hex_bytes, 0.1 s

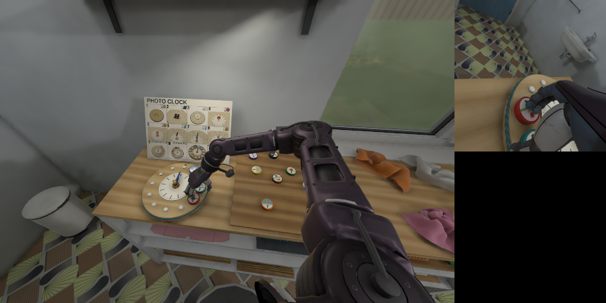R -102 505 322, -1 100 0, -87 -1 -49, 51, tips 13 7 104, 20 71 105, 5 71 105, -9 33 54, -18 32 49. Base. Camera 555, 0 67 74, 100 0 0

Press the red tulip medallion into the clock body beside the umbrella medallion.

8027FA81E8008008005E0800800800800800800800800800800800800800800800800800800
